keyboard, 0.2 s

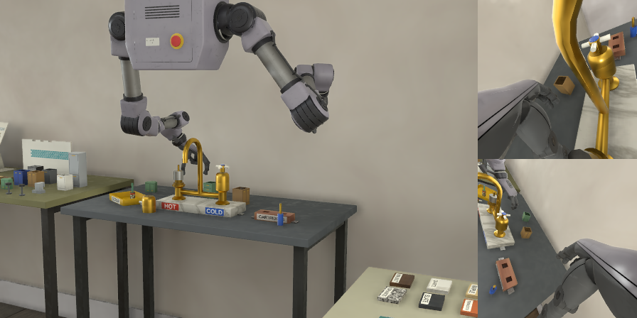R 260 203 2190, 0 100 0, -10 0 99, 96, tips 15 -12 123, 26 105 124, 5 106 125, -16 106 122, -40 102 103. L -184 416 2511, 0 100 0, -95 0 -31, 77, tips 8 0 124, 25 -93 126, 5 -93 125, -11 -40 66, -27 -38 59. Base. Camera 561, 0 14 99, 100 0 0

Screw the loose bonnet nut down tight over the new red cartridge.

L> s14 x2 thumb 3 -1 0
